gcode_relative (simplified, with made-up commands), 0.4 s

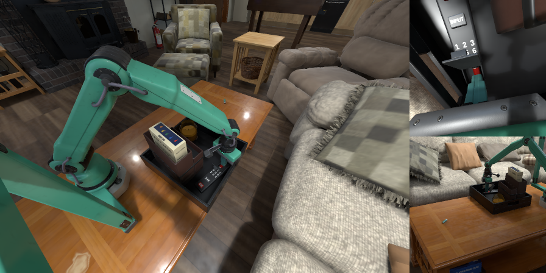R 357 -362 39, 1 -1 -100, 23 97 0, 0. Camera 44 -475 584, 54 38 -75, 57 -82 0

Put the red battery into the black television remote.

G91 G1 X1.7 Y-2.2 Z21.7
